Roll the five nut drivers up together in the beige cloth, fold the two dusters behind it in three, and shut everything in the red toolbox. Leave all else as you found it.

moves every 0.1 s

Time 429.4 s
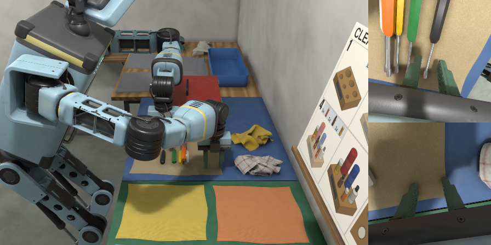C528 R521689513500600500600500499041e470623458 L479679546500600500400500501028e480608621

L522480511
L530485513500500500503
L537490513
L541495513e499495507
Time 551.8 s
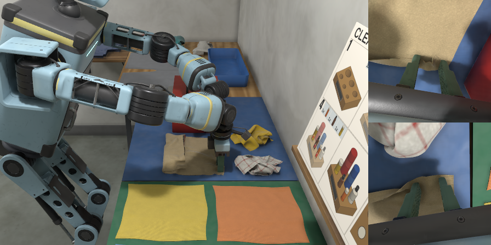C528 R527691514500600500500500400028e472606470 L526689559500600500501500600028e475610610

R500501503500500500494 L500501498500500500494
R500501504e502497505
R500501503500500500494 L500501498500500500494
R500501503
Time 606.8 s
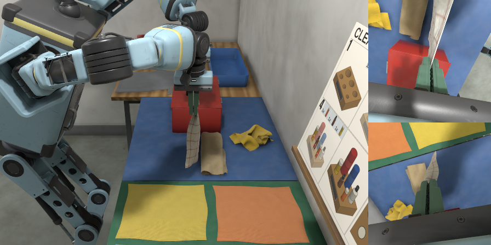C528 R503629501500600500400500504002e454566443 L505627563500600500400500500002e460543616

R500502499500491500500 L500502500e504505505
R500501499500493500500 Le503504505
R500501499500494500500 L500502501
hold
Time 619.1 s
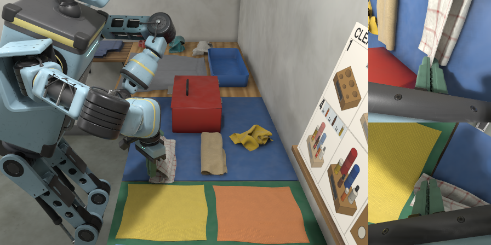C528 R469685497500600500442500582002e451593433 L476682559570571499429570501002e475590601

R494508499500508500500 L495507501500500492500e499522493
R494507499499507500500 L496506502501500494500e498522496
R496504499499505500500 L497504502501499496500e499515499
hold
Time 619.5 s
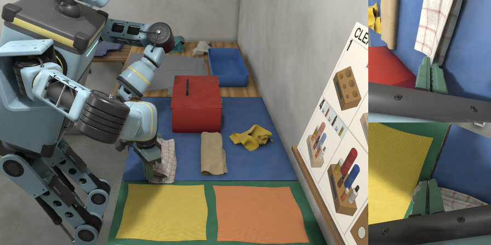C528 R466688498501600500450500587002e451595432 L474684559576565499435576501002e474598599

L500501502500500499500
hold
R501501498
R501501498499500500514 L501500501501499500512
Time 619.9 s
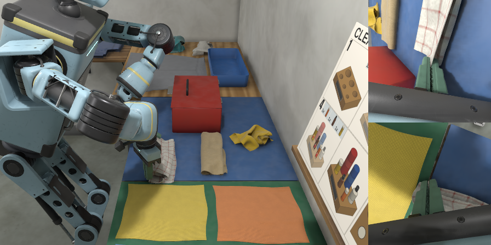C528 R466688498500600500450500587002e450595432 L474685559576565498435576501002e474599599

hold
R500500501 L500500499
R500500502
L500500499
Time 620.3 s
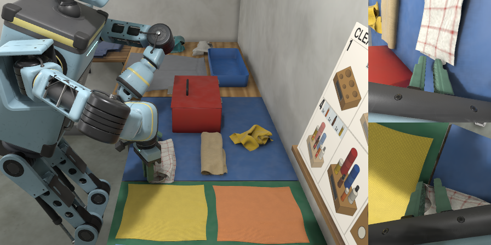C528 R466688498500600500450501587016e451595433 L474685559576565500435576501014e474599598

hold
hold
R500500500501500500503 L498499500
R496496498 L491494500
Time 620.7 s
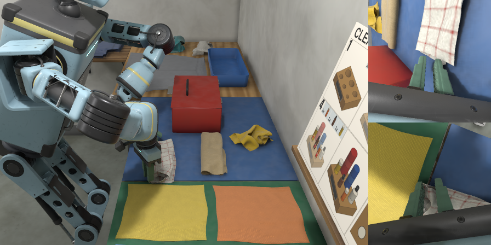C528 R466688498500600500450500587019e451595433 L473684559576565500435576501014e474599598

R493492496500500500503e491501491 L482488501500500501505
R497486496500500499500 L479481504499499505500
R503482498501500498504 L481477508498498510506
R509480501502500497500 L486475512497497514500
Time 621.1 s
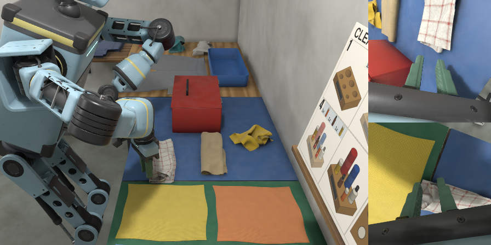C528 R465683496502600501450500587027e447594429 L466677561571570500430571499022e475595601

R513480504502500497503 L490477514497497517503
R518480506502500496500 L495478513495497517500
R522482509503500495503 L498479511492498516500e498474552
R527483512503500494500 L500480509490498515500
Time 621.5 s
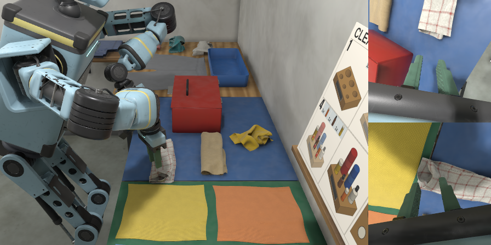C528 R474673499509599505450500587033e446590429 L463666567550586494414549490025e476584621

R529484515503500494500e510492510 L502482507489499514504
R532485516503500494500e511490510 L504483506487499513500
R533485517504500494504 L505483505486499512500
R533486518504500494500 L506484504486499512500
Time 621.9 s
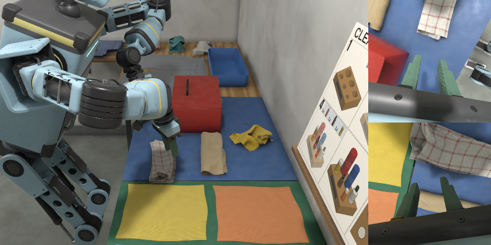C528 R488667506518598510451500587037e451587433 L464659570533592478406529481029e471578645

R534487520504500494500 L507484503486499511504
R536488521503500494500 L507484503485499509500
R537490522503500494503e516497519 L507484502484499508500
R538492524504500494500e516497521 L508485501483498506500e476506536
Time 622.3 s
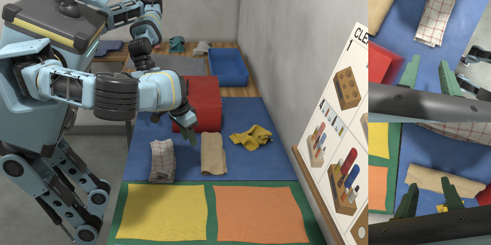C528 R504662515526595515451500587040e457586440 L467652571521588457404511475033e461579665

R538493525504500494500 L508486500483498504504e477507532
R538495527503500494500 L507487499483498502500
R537500528503500494500 L506489498483498501500
R537501528503500494500 L506490496483497499500
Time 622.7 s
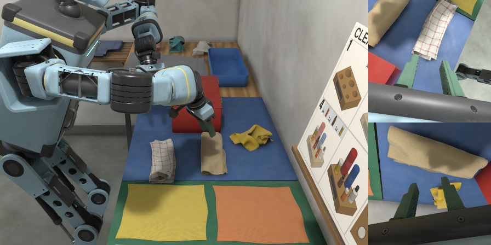C528 R520661527534592519451500587040e464587451 L470647570520575437404502471037e452583677

R535503528503500495500 L505491495484496497500
R533504527503500495500e514507529 L505491495485497495500
R530504525503500495500 L505492496486497495503
R527503522502500496500 L504494496487497496500
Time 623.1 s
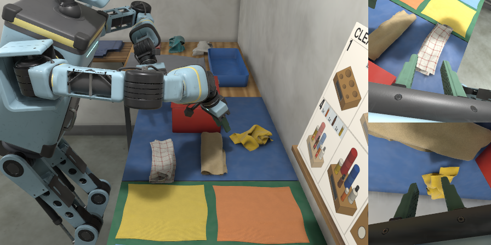C528 R534662538540589523451500587040e471591463 L472643568528559424406501466040e445593684

R524502520502500496500 L503494496489497497500
R520503516 L503495497491498497500
R516502512501500498500 L502496498492499497500
R509501507 L501498499e496506501
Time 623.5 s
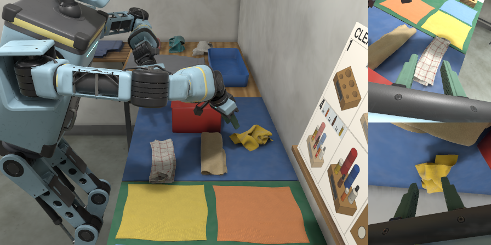C528 R541663543543587524451500587040e473594472 L473642567532548418407500464040e441601686

Le499500500
L500500500500499500500
L500501500
hold
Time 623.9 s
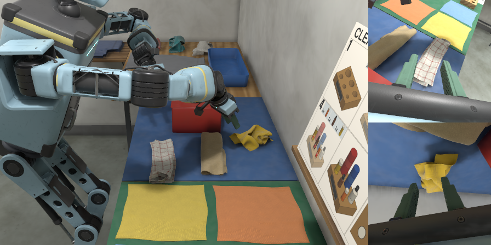C528 R542663544543587524451500587040e473594472 L473642567533547418407500463040e441602686

R501501501
R503505501
R505511502
R507516504
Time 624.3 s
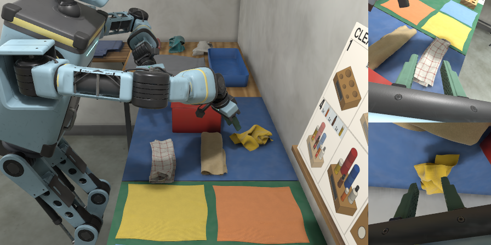C528 R543666544543587524451500587040e474596474 L474642567533547418407500463040e441602686

R509519505
R510520505
R510521505
R510521505
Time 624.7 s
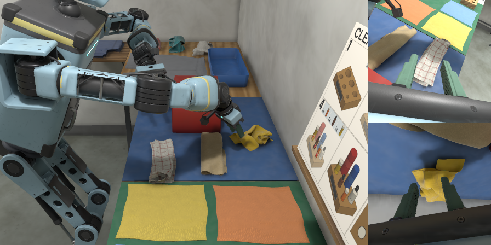C528 R548676547543587524451500587040e474602480 L474642567533547418407500463040e441602686

R510520505
R509518505
R508515504
R507514504
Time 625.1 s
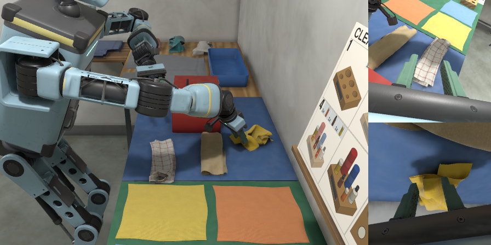C528 R551682548543587524451500587040e474608486 L474642567533547418407500463040e441602686

R506512503
R505510503
R504506503
R502504501
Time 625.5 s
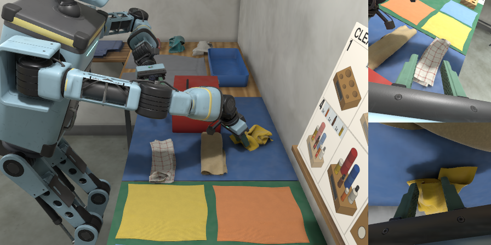C528 R554687549543587524451500587040e474612491 L474642567533547418407500463040e441602686

hold
hold
hold
R501500500500500500481
R501500499500500500461
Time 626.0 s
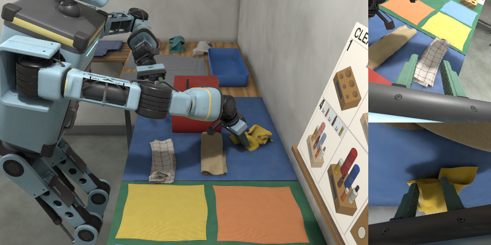C528 R554687549543587524451500587031e474612491 L474642567533547418407500463040e441602686

R501500499
R501500498
hold
hold
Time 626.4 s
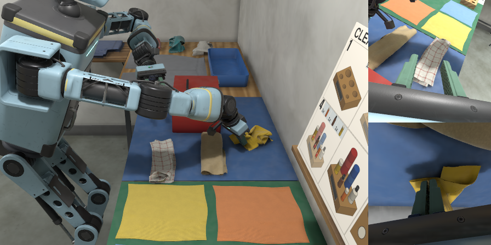C528 R554687549543587524451500587003e474612491 L474642567533547418407500463040e441602686

hold
R501489499500499500500
R502478498500498500500
R503469497500498500500
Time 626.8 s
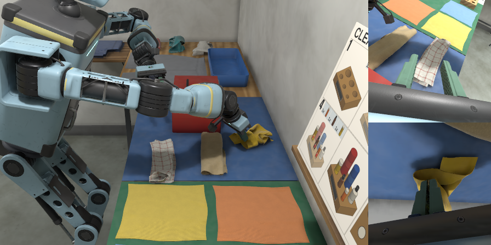C528 R555681548543587525449500586003e474610490 L474642567533547418407500463040e441602686

R502467496500498501500
R502463496499496501500
R500462495498495502500
R498461493498495503500
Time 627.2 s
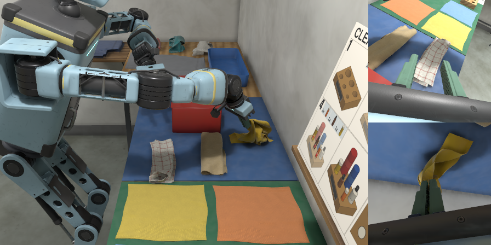C528 R555665547540588526445500583003e475601485 L474642567533547418407500463040e441602686

R497461492498494504500
R496462491497494504500
R494462492496494504500e500475496
R492462491496493504500
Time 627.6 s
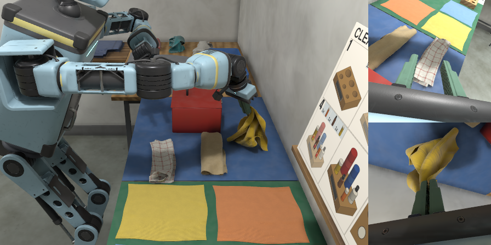C528 R553648543532591525437501578003e475592482 L474642567533547418407500463040e441602686

R491462489496492505500
R490463488496492505500
R489463489495493505500
R486464489495492505500
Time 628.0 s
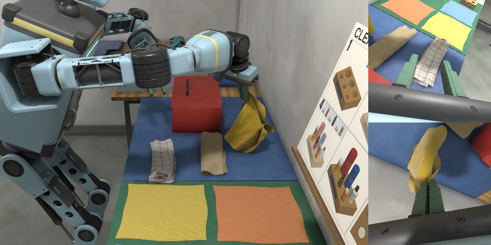C528 R548632538523595523429500570003e474583480 L474642567533547418407500463040e441602686

R484465488495492504500
R482466486494492504500
R480467485494491505500
R478469485495490505500
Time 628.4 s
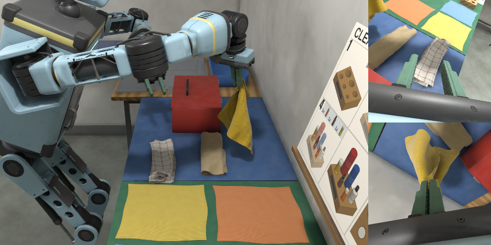C528 R540618533514597518420501560003e472575477 L474642567533547418407500463040e441602686

R476470485495490504500
R474473484494491503500
R473475484495491503500
R471477484495490503500
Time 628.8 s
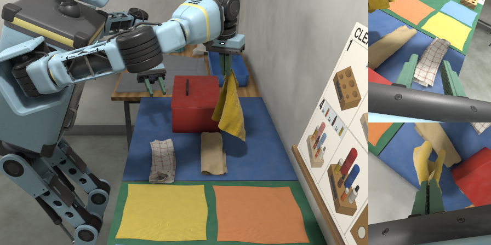C528 R530607527509599513413501549003e469568470 L474642567533547418407500463040e441602686

R469478484495490503500
R467480484495490503500
R467484484495490503500
R466487484495491503500e487489481
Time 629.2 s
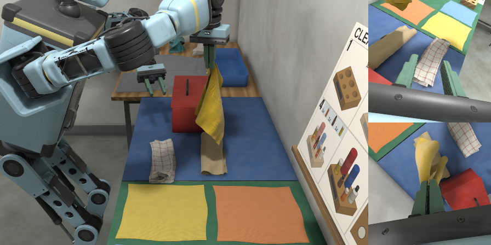C528 R516599520504600507406501535003e464563462 L473642567533547418407500463040e441602686

R466489485496491502500
R469492487497492502500
R472494488497493502500
R477496491498495501500
